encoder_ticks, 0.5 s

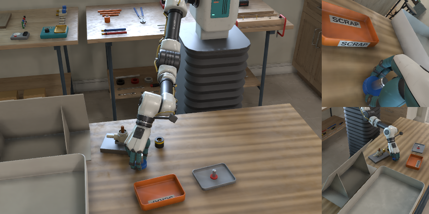R joints 44 16 45 -7 -56 30, 635 -445 14, 1 -1 -100, 82 -58 1, 34, tips 15 22 124, 23 71 125, 5 71 125, -10 43 56, -22 42 51. Torso joints 386. Base. Camera 1708 -554 945, -83 14 -54, 17 99 0
2546,2227,2565,1972,1415,2389,34,15,22,124,23,71,125,5,71,125,-10,43,56,-22,42,51,386,0,0,2048

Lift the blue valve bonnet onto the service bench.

2545,2227,2564,1972,1417,2390,37,15,19,124,24,73,125,7,73,125,-10,44,56,-21,41,52,386,0,0,2048
